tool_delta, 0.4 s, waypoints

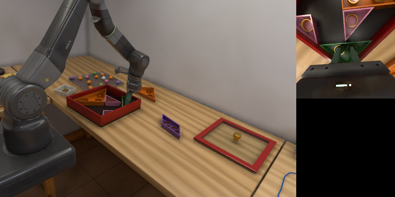R -63 499 971, -21 98 -3, -10 0 99, 30. Base. Camera 538, 4 44 90, 100 -9 0

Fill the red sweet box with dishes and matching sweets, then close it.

R487473433502495493510 B500500500
